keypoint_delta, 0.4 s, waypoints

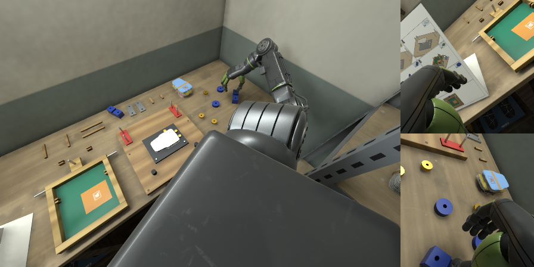R 163 511 596, 0 100 1, -100 0 8, 44, tips 15 18 124, 21 76 125, 4 77 125, -12 77 122, -28 79 109. L -455 413 -202, 1 100 0, 54 0 -84, 96, tips 15 12 123, 21 -106 124, 4 -106 125, -13 -107 122, -28 -104 102. Base. Head -57 57. Camera 1383, 0 84 54, 100 0 0

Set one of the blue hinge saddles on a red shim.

R530521508504499493497499506t500499500i500500500m500500500r500500500l500501500 L500500500501499500501500500 B500500500 E500499
